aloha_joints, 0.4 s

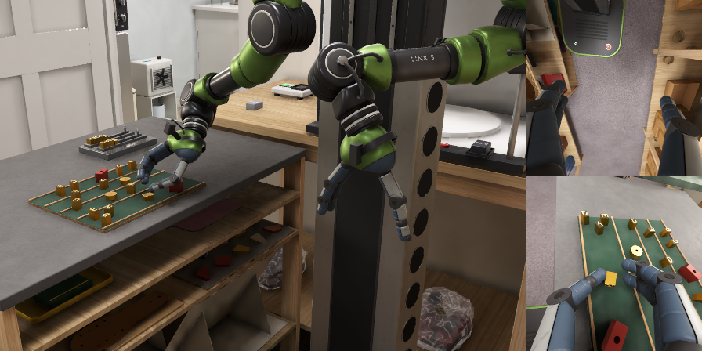R joints 97 -25 87 33 -98 -36, 230 -371 52, 75 -24 -62, -5 -95 31, 22, tips 0 -20 146, 12 19 146, -12 20 147. L joints -35 -32 118 -34 -109 -60, 224 190 138, 0 0 -100, 0 100 0, 126, tips 0 75 145, 12 -74 147, -12 -74 147. Torso joints 838. Base. Camera 955 643 533, -69 -63 -36, -68 74 0
[-0.617, -0.552, 2.062, -0.587, -1.897, -1.039, 1.00, 0.000, 0.075, 0.145, 0.012, -0.074, 0.147, -0.012, -0.074, 0.147, 1.694, -0.429, 1.525, 0.583, -1.705, -0.625, 0.17, 0.000, -0.020, 0.146, 0.012, 0.019, 0.146, -0.012, 0.020, 0.147, 0.838, 0.000, 0.000, 0.000]

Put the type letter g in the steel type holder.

[-0.617, -0.552, 2.062, -0.587, -1.897, -1.039, 1.00, 0.000, 0.075, 0.145, 0.012, -0.074, 0.147, -0.012, -0.074, 0.147, 1.695, -0.424, 1.516, 0.569, -1.699, -0.635, 0.18, 0.000, -0.020, 0.146, 0.012, 0.019, 0.146, -0.012, 0.019, 0.146, 0.838, 0.000, 0.000, 0.000]
